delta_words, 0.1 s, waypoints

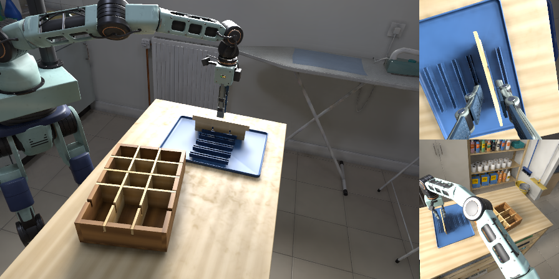R 85 578 991, 0 100 0, 26 0 97, 28. Base. Camera 699, 4 59 81, 100 -7 0

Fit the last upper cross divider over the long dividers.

R right 6 down 32 B500500500
